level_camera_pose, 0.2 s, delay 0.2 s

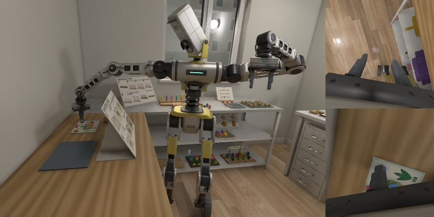R -578 457 1206, -14 98 16, 75 0 66, 0. L 430 112 761, -11 94 -32, -95 0 31, 60. Base. Camera 495, 1 29 96, 100 -4 0
R356614551486598516575500566000 L608528440489594468405500531060 B500500500

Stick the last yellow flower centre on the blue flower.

R357601542486598515576500566053
